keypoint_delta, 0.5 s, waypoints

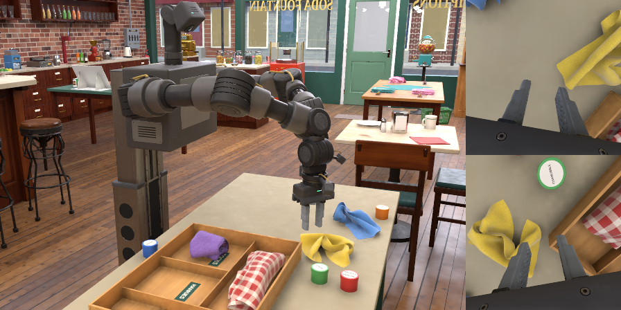R 221 530 1197, 0 100 1, -88 0 -47, 35. L 255 530 1397, 0 100 0, -18 0 -98, 34. Base. Camera 657, 0 26 96, 100 0 0

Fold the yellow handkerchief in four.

R515521515478501515521501482 L501502500506500499492500500 B500500500
